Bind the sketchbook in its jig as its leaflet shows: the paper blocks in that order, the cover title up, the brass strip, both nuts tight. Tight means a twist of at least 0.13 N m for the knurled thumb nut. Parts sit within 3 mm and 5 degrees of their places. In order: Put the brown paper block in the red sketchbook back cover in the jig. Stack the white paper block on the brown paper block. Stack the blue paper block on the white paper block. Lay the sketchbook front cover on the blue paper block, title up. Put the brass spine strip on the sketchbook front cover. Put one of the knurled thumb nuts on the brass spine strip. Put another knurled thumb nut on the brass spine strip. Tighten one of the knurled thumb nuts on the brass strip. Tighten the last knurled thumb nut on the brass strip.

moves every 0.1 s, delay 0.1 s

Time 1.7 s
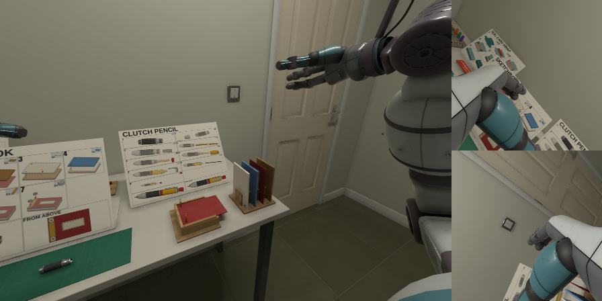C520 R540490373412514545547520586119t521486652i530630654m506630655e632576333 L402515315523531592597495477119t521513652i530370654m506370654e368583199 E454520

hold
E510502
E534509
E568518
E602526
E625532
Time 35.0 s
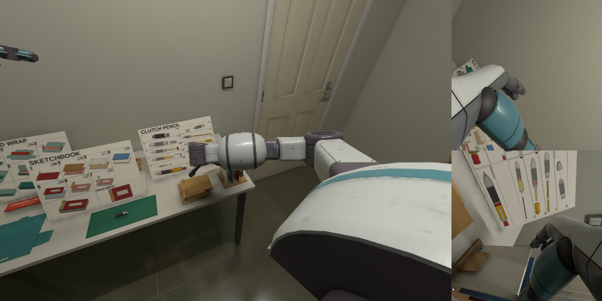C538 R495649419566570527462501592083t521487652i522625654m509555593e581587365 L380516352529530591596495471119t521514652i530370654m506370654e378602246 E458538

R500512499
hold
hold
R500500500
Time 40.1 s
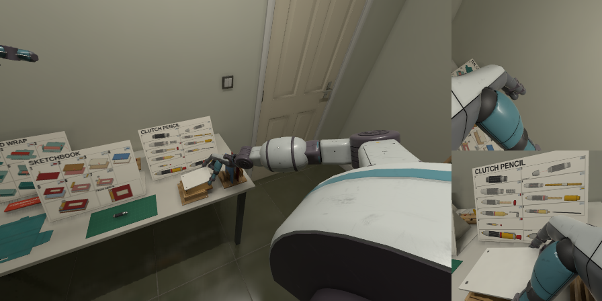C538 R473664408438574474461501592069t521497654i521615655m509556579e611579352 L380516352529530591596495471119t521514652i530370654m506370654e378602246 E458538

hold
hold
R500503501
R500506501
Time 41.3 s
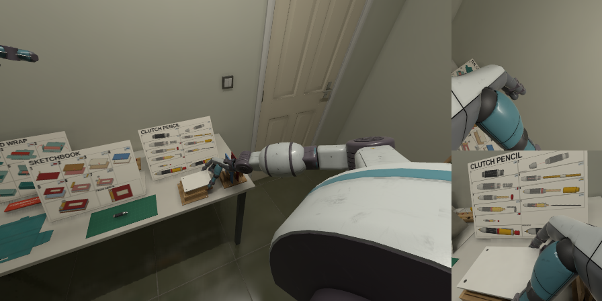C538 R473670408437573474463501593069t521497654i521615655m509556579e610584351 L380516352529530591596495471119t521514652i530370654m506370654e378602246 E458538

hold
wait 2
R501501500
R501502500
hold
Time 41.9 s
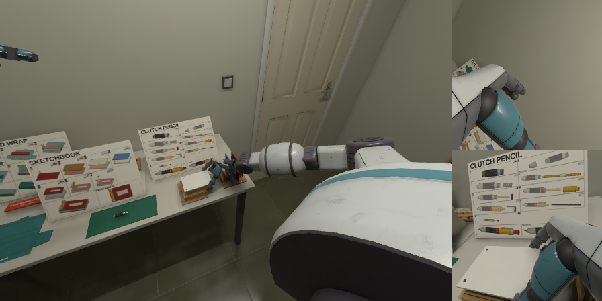C538 R473670408437573474463501593069t522497654i521615655m509556579e610584351 L380516352529530591596495471119t521514652i530370654m506370654e378602246 E458538

R500501500
hold
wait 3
R500500500500499499500
hold
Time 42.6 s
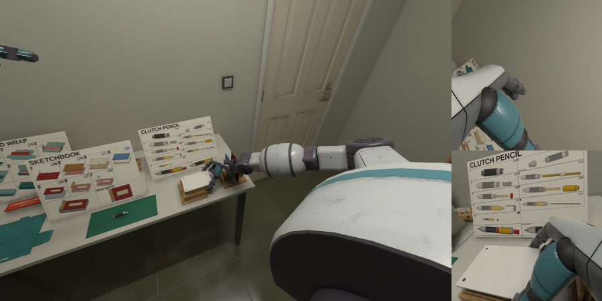C538 R473671408438574474462501593069t522497654i521616655m509556579e610584352 L380516352529530591596495471119t521514652i530370654m506370654e378602246 E458538

hold
R500501499500500500500
R500500500
hold
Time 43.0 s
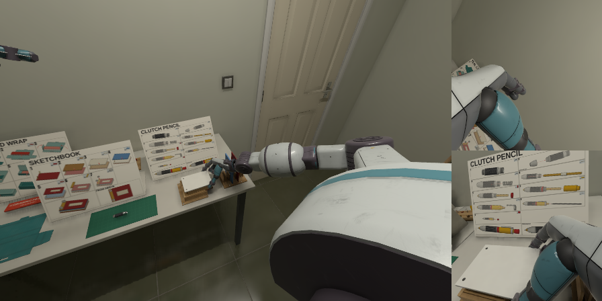C538 R473671408438574474462501592069t522497654i521615655m509556579e610584352 L380516352529530591596495471119t521514652i530370654m506370654e378602246 E458538

hold
hold
R501500500
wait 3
R500502500501501499500
R500505500501501497500
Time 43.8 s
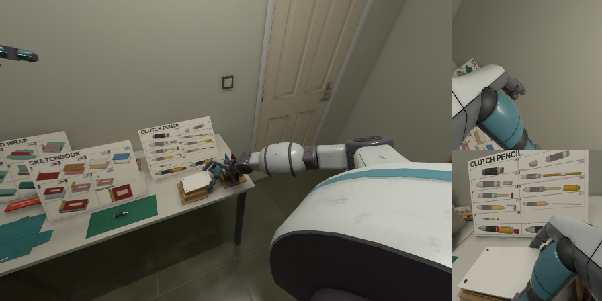C538 R473671409438574474462501593069t522497654i521615655m509556579e610584351 L380516352529530591596495471119t521514652i530370654m506370654e378602246 E458538

R500509499502500495500
R499509500503500494500e495506501
R499510500502500495500e496506500
R499507500502500496500e497505500
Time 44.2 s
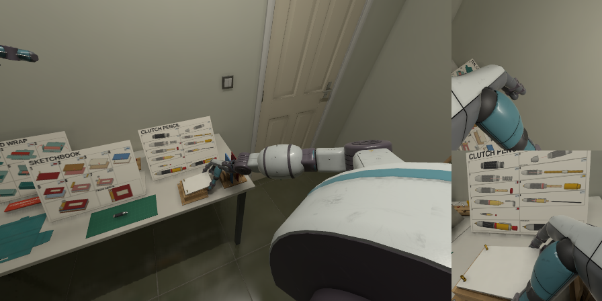C538 R474674408442578476462500593069t522497654i521615655m509556579e609586351 L380516352529530591596495471119t521514652i530370654m506370654e378602246 E458538

Re499503499
hold
hold
hold
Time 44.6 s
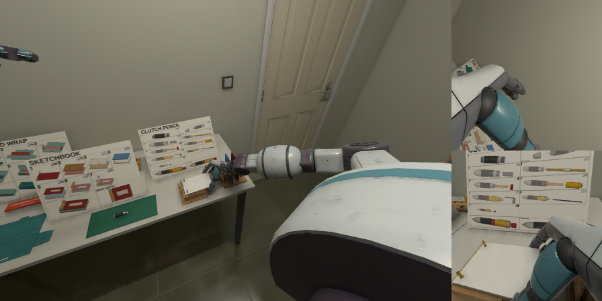C538 R473675409445580478462500593069t522497654i522616655m509556579e608588351 L380516352529530591596495471119t521514652i530370654m506370654e378602246 E458538

hold
Rt500514502i501485502
Rt499500500i500499500
Rt500499500i500501500
hold
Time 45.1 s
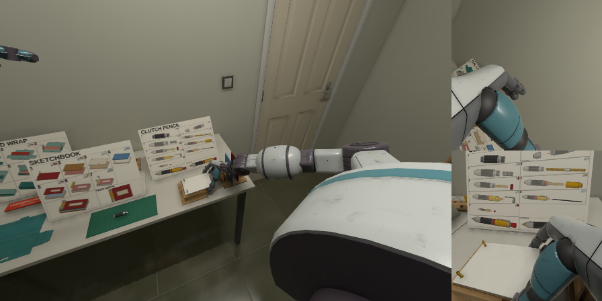C538 R473676409445580478462500593070t522496654i522617655m509556579e608588351 L380516352529530591596495471119t521514652i530370654m506370654e378602246 E458538

Rt500500501
Rt500500501i500500501
Rt500496499i500503500m500500501
Rt500493498i500510498m500499506
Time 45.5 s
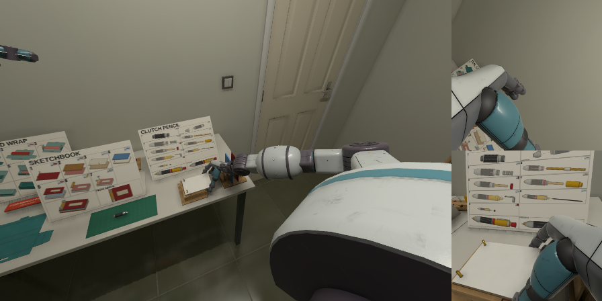C538 R473676409445580478462500593074t522493654i522619655m509556579e608588351 L380516352529530591596495471119t521514652i530370654m506370654e378602246 E458538

Rt500493498i500510497m500500507
Rt500496499i500510497m500500507
Ri500505499m500500507
Rm500499506
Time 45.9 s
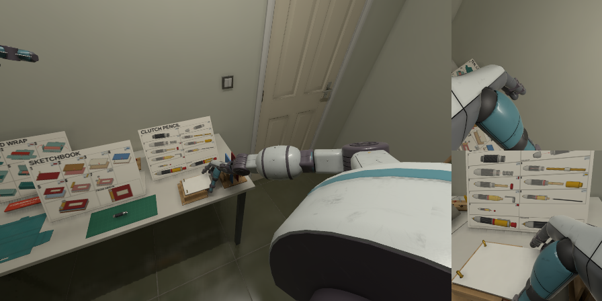C538 R473676409445580478462500593086t522486652i522629653m509556585e608588351 L380516352529530591596495471119t521514652i530370654m506370654e378602246 E458538

R502498501i500499500m500499505
R505493502m500499503
R509485504500500499500
R513477505501500498500m500500501
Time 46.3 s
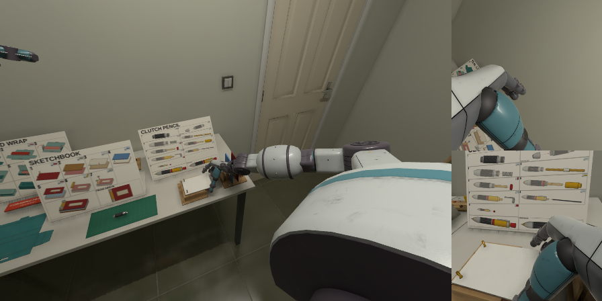C538 R474675409445580478462500593085t522487652i522629653m509554592e609587351 L380516352529530591596495471119t521514652i530370654m506370654e378602246 E458538

R513472505502500495500
R511470504503500490500
R507470502505500486500
R503470501506500483500
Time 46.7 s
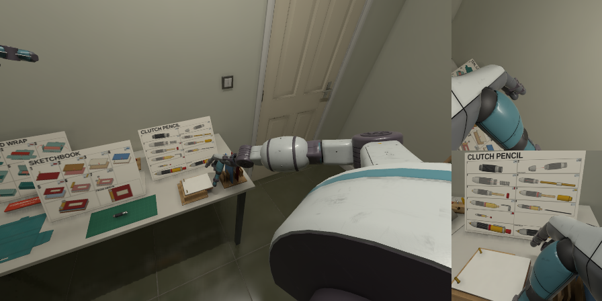C538 R479665411451585480463500593085t522487652i522629653m509554593e613578352 L380516352529530591596495471119t521514652i530370654m506370654e378602246 E458538

R501471500507499482500
R500470501507499481500
R500471500508500480500
R500471500508500480500
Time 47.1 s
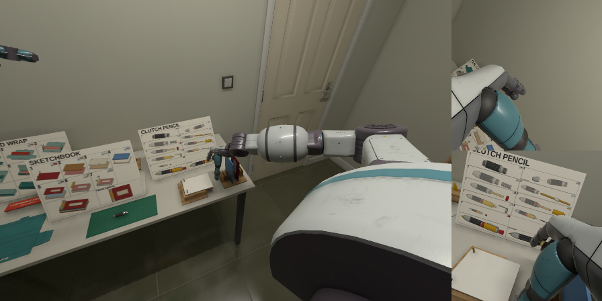C538 R482652412475596490462500593085t522487652i522629653m509554593e611574355 L380516352529530591596495471119t521514652i530370654m506370654e378602246 E458538

R502475501507500480500
R504479503507499480500
R506485503507499480500
R510491506508500480500
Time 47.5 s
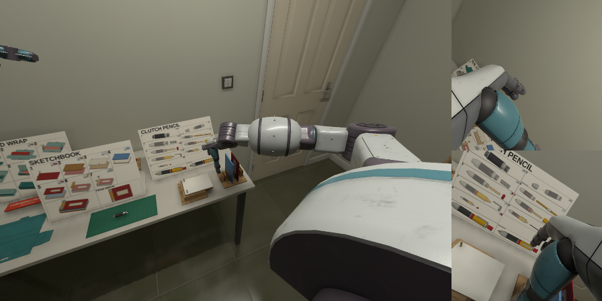C538 R484643413502600500462500592085t522487652i522629653m509554593e604576359 L380516352529530591596495471119t521514652i530370654m506370654e378602246 E458538

R512496507508500481500
R514498508508500481500e484505508
R515499507507500480500
R515499508507500480500
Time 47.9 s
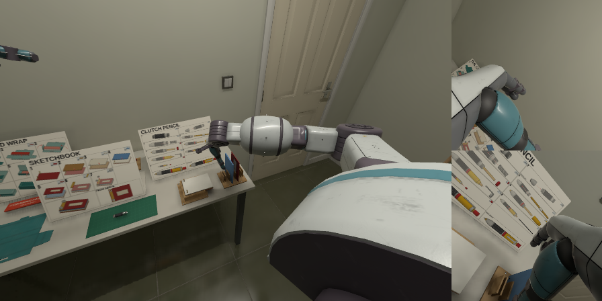C538 R490640415524597510462500592085t522487652i522629653m509554593e600577361 L380516352529530591596495471119t521514652i530370654m506370654e378602246 E458538

R515500508507500480500
R515501508508500480500
R515500508508500481500
R514500508507500482500
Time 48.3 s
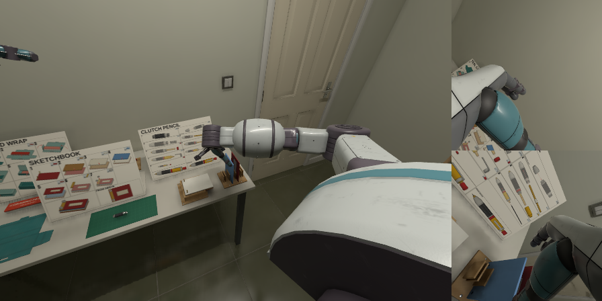C538 R497639419548586519462500592085t522487652i522629653m509554593e594580363 L380516352529530591596495471119t521514652i530370654m506370654e378602246 E458538

R512501506506500484500
R508501505504500488500
R504501503503500493500
hold
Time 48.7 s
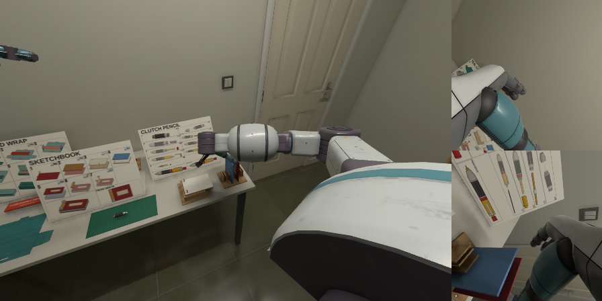C538 R503639422565571526462501592085t522487652i522629653m509554593e589582364 L380516352529531591596495471119t521514652i530370654m506370654e378602246 E458538

hold
R501500499500500499500
hold
hold
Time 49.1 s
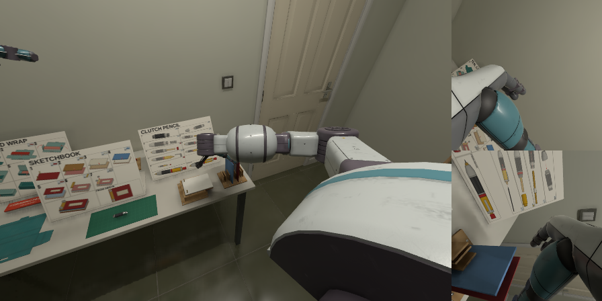C538 R503639423566570527462500592085t522487652i522629653m509554593e589582364 L380516352529530591596495471119t521514652i530370654m506370654e378602246 E458538

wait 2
R500507500
R500514500500499500500
R500522500
R500524501e498505499
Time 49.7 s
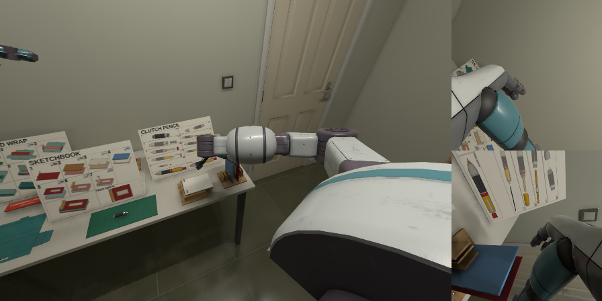C538 R503641422567569527462501592085t522487652i522629653m509554593e589583364 L380516352529530591596495471119t521514652i530370654m506370654e378602246 E458538

R500524500
R500520500
R500516499
R500511500
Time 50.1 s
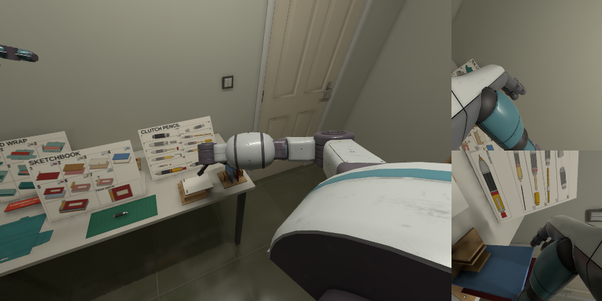C538 R504651423567569527461501592085t522487652i522629653m509554593e588586363 L380516352529530591596495471119t521514652i530370654m506370654e378602246 E458538

R500506500
hold
hold
hold
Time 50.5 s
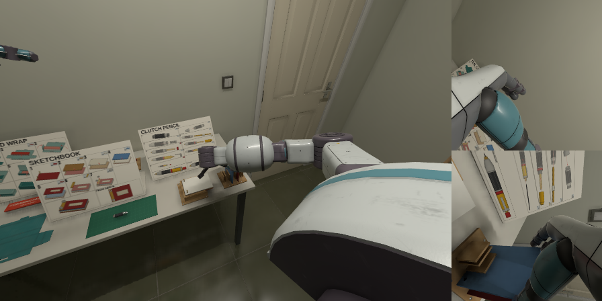C538 R504654423566569528461501592085t522487652i522629653m509554593e587587363 L380516352529530591596495471119t521514652i530370654m506370654e378602246 E458538

hold
Rt500502500i500490502
Rt500505501i500487502
Rt499508501i499485502
Rt499510501i499493501
Rt500511500i500498500
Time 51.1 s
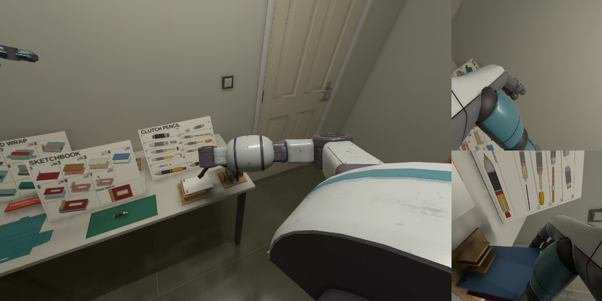C538 R504653423566570528461501592073t522492653i521616655m509554593e588587363 L380516352529530591596495471119t521514652i530370654m506370654e378602246 E458538

Rt500508502i501492501m500500499
Rt500517503i502478501m500500496
Rt501528503i503466500
Rt501531502m500500496
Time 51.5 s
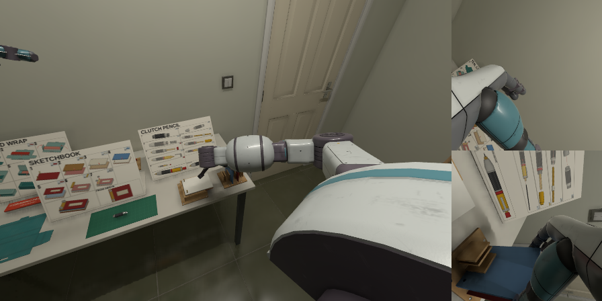C538 R504653423566570528461500592069t522495654i522615655m509554590e588587363 L380516352529530591596495471119t521514652i530370654m506370654e378602246 E458538

Rt501532501i502468499m500500496
Rm500500496
Rm500500496
R500499500m500500496
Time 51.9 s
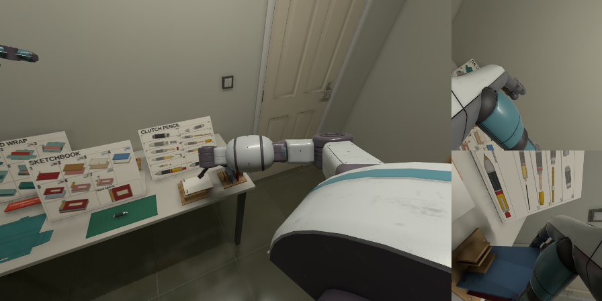C538 R504653423566569528461500592068t522496654i521614655m509555586e588587363 L380516352529530591596495471119t521514652i530370654m506370654e378602246 E458538

R500496500
R500490500m500500496
R500481500
R500473500499500501500
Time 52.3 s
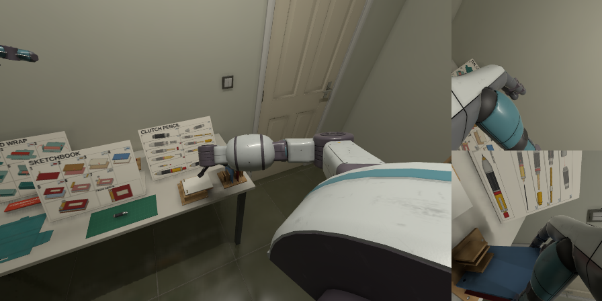C538 R504651422566569528461500592068t522496653i521614655m509555581e588587363 L380516352529530591596495471119t521514652i530370654m506370654e378602246 E458538

R499468499499500503500m500501498
R498467499498500505500
R497470498496500509500
R496476498494500512500e514482499
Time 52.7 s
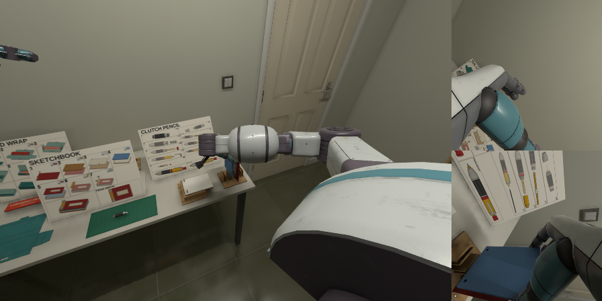C538 R503639422563573527461500592068t522496653i521614655m509556579e591582364 L380516352529530591596495471119t521514652i530370654m506370654e378602246 E458538

R495482497493500515500
R494486497493501518500
R493492495492501519500
R491497495492500519500
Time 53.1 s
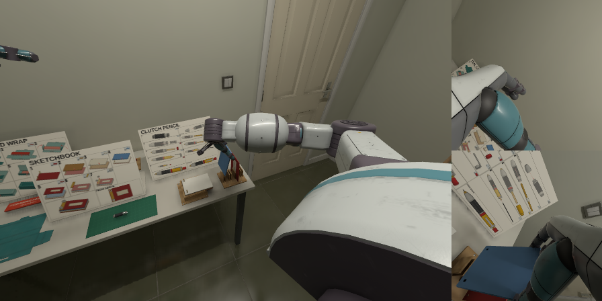C538 R500632421545587519461500592068t522496653i521614655m509556579e597576363 L380516352529530591596495471119t521514652i530370654m506370654e378602246 E458538

R489502494492500519500
R486508493492500519500
R485512493492500519500
R484514492492500519500
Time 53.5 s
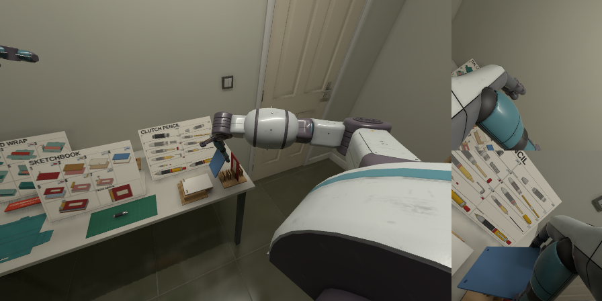C538 R493635417519598507461501592068t522496653i521614655m509556579e604572360 L380516352529530591596495471119t521514652i530370654m506370654e378602246 E458538

R484515492492500519500
R484515492493500519500
R484516492493500519500
R485517493492500520500
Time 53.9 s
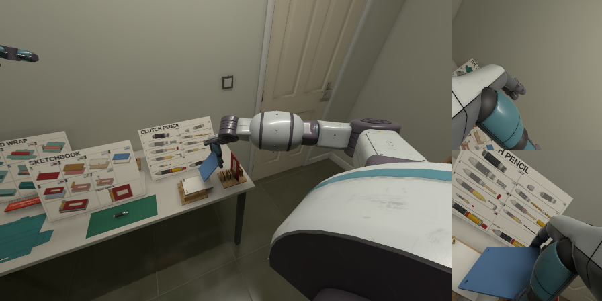C538 R486640414497600498461501592068t522496653i521614655m509556579e608571358 L380516352529530591596495471119t521514652i530370654m506370654e378602246 E458538

R486518494492500520500e510497494
R488522495492500519500e510498494
R490526495492500519500t500530501
R493529497492500519500
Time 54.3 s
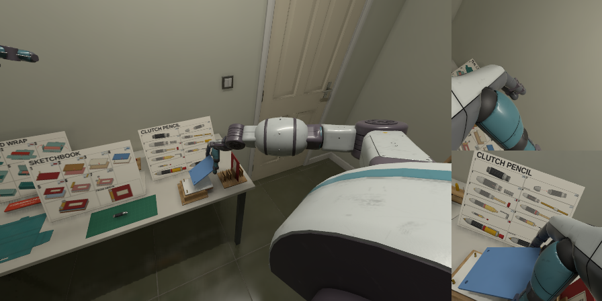C538 R479647411472595487461501592068t522496653i521614655m509556579e611571355 L380516352529530591596495471119t521514652i530370654m506370654e378602246 E458538

R494531496492501520500
R495532497493501519500
R495531497493500518500
R496528498494500516500
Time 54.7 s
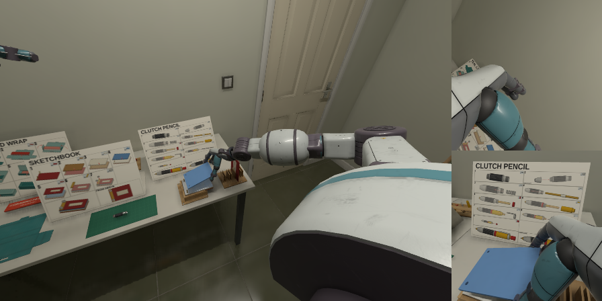C538 R475658409449583478461501592068t521496653i521614655m509556579e613575353 L380516352529530591596495471119t521514652i530370654m506370654e378602246 E458538

R497521499495501512500
R498515498497501508500
hold
hold
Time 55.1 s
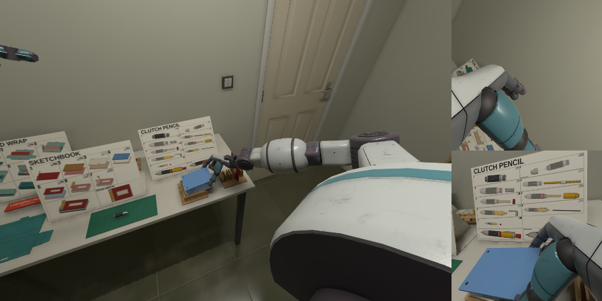C538 R474665408437573473461501592068t521496653i521614655m509556579e611580352 L380516352529530591596495471119t521514652i530370654m506370654e378602246 E458538

hold
hold
R500503501499500501500
R499506502499501502500
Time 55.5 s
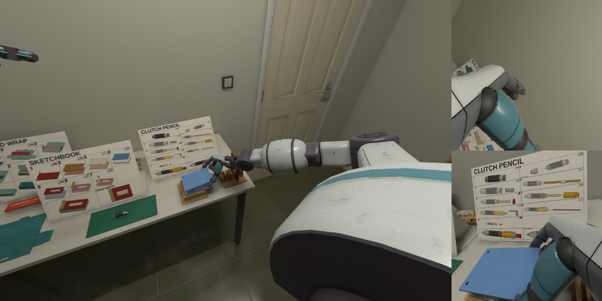C538 R474665408437573473461501592068t521496653i521614655m509556579e611580352 L380516352529530591596495471119t521514652i530370654m506370654e378602246 E458538

R499509502499501502500
R499510501499501501500
R499508501t502531502
R499507500
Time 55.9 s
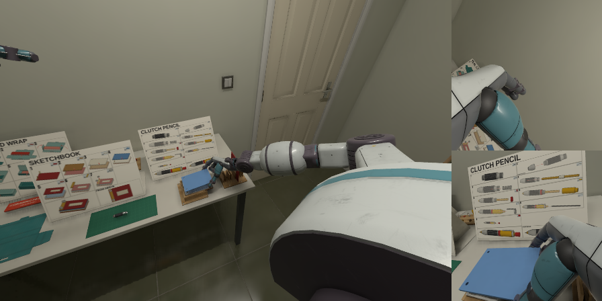C538 R473669409435571473463501593068t521496653i521614655m509556579e610582352 L380516352529530591596495471119t521514652i530370654m506370654e378602246 E458538

R500506500
R500504500
R501502500
hold
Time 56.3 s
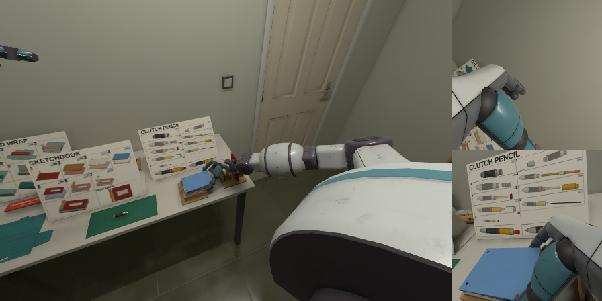C538 R473671409435571473463501593068t521496653i521614655m509556579e609583352 L380516352529530591596495471119t521514652i530370654m506370654e378602246 E458538

hold
R500500500
hold
R500501500
R500503500
R500506500501500498500
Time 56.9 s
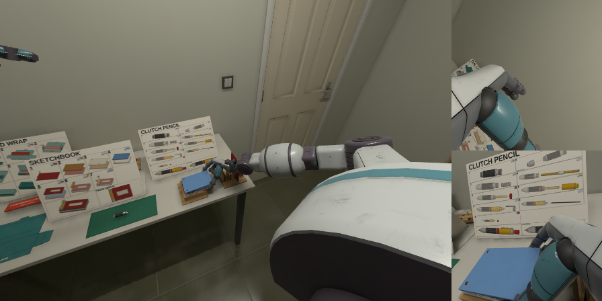C538 R473671409435571473463501593068t521496653i521614655m509556579e609584352 L380516352529530591596495471119t521514652i530370654m506370654e378602246 E458538

R500508500501500497500
R500508500501500497500
R500507500501500498500
hold
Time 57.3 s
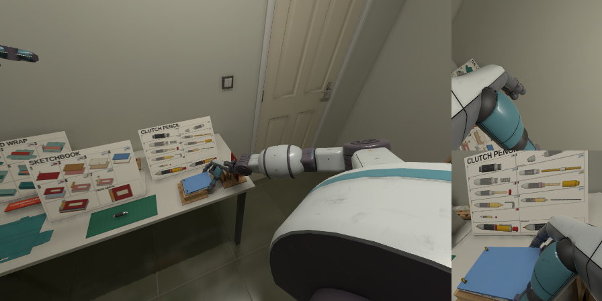C538 R473674409438574474463501593068t522496653i521614655m509556579e609586351 L380516352529530591596495471119t521514652i530370654m506370654e378602246 E458538

R500504499500500499500
R500504499500500499500
hold
hold
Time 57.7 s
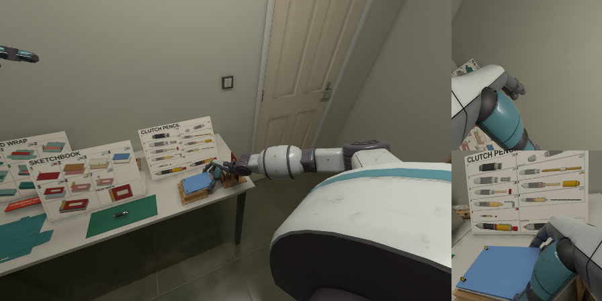C538 R473674409438574474463501593069t523496653i522614655m509556579e609587351 L380516352529530591596495471119t521514652i530370654m506370654e378602246 E458538

Rt500523502i501476500
Rt500508501i500492501
Rt500499500i500501500
hold
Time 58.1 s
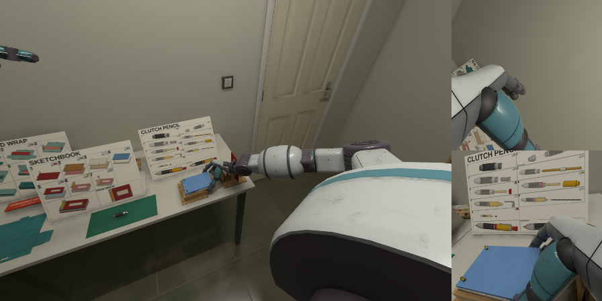C538 R473674409438574474462501593070t523495653i522615655m509556579e609587351 L380516352529530591596495471119t521514652i530370654m506370654e378602246 E458538

Rt499499500
Ri500499500
Rt500498500i500502500
Rt500495500i500508500m500499504
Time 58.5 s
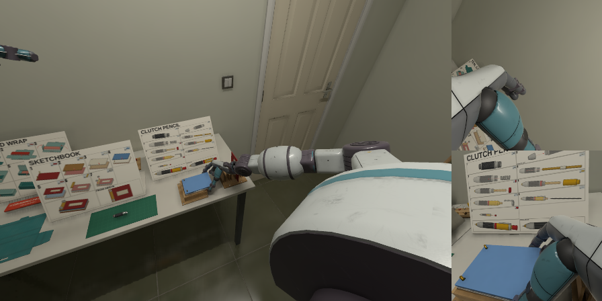C538 R473675409438574474463501593073t522492653i522617654m509556579e609587351 L380516352529530591596495471119t521514652i530370654m506370654e378602246 E458538

Rt500493499i501512499m500500507
Rt499495499i500510498m500500507
Rm500500508
Rm500500507
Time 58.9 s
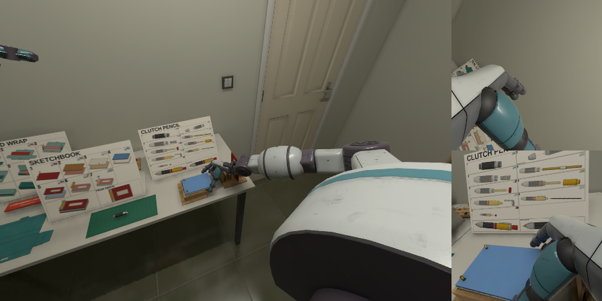C538 R473675409438574474463501593085t522486652i522628653m509555585e609587351 L380516352529530591596495471119t521514652i530370654m506370654e378602246 E458538

R501499500i500503499m500499506
R504495501
R508490503
R512484505501500499500m500500501
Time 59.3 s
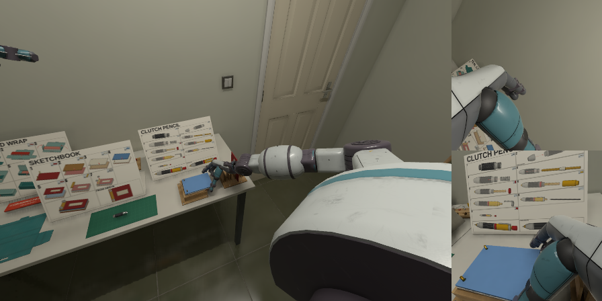C538 R474674409438574474463501593085t522486652i522627653m509554592e609586351 L380516352529530591596495471119t521514652i530370654m506370654e378602246 E458538

R514478506501500497500
R513473506503500493500
R509472503504500489500
R505473501506499485500
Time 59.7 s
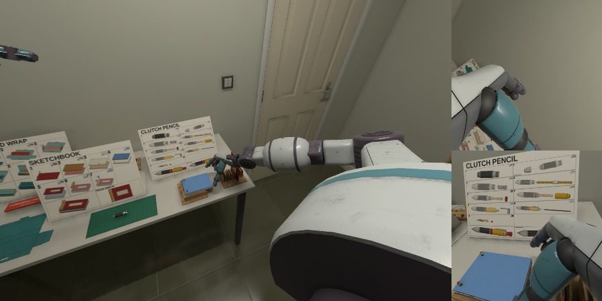C538 R479665412443579477463501593085t522486652i522628653m509554593e613578351 L380516352529530591596495471119t521514652i530370654m506370654e378602246 E458538

R502473500506499483500
R500472500507500482500
R499474499507500481500
R499474500508500481500
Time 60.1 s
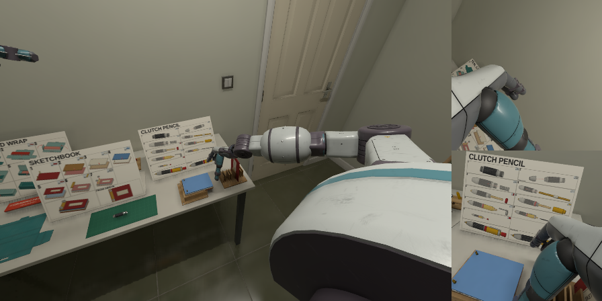C538 R481655412463592485463501593085t521486652i522628653m509554593e614573352 L380516352529530591596495471119t521514652i530370654m506370654e378602246 E458538

R499474500507499481500
R501476500507499481500e486500510
R503478501507499481500
R507483503508500481500
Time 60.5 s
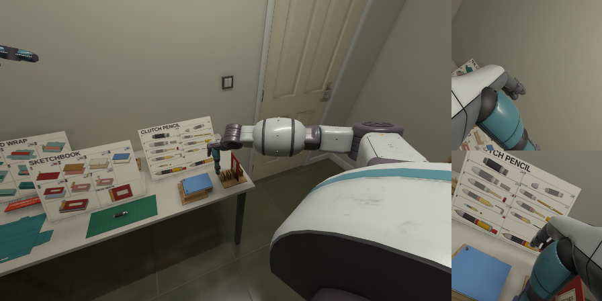C538 R483645412487599494462500593085t521486652i522628653m509554593e610573356 L380516352529530591596495471119t521514652i530370654m506370654e378602246 E458538

R511489505507500481500
R516495508507500481500
R519497510507499481500
R520500509507499480500
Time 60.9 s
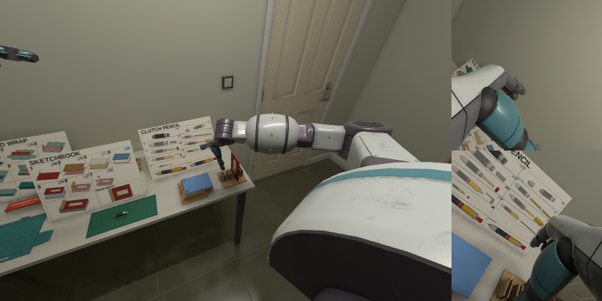C538 R489641415513599505462500593085t521486652i522628653m509554593e605574359 L380516352529530591596495471119t521514652i530370654m506370654e378602246 E458538

R520500510507500480500
R520501510507500481500
R520500510508500481500
R520501510508499481500
